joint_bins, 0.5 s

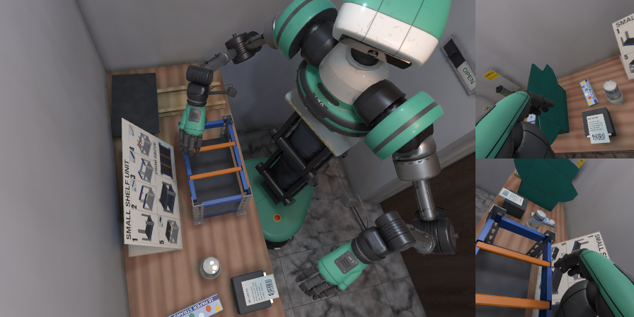R joints 10 37 -8 125 55 -83 -14, 409 -174 275, 3 3 -100, 69 72 4, 95, tips 15 -9 124, 21 101 126, 4 102 126, -12 102 122, -28 101 104. L joints 15 60 16 128 62 -100 25, 397 346 434, 0 0 -100, -100 0 0, 96, tips 15 12 123, 21 -106 124, 4 -106 125, -13 -107 122, -28 -104 102. Torso joints 435. Base. Camera 669 239 1228, -32 -27 -91, -80 58 10

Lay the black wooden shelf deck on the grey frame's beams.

90 135 173 139 103 138 167 254 128 128 128 128 128 128 128 128 128 128 128 128 128 128 128 128 128 128 128 128 128 128 255 128 128 128 128 128 128 128 128 128 128 128 128 128 128 128 128 128 128 128
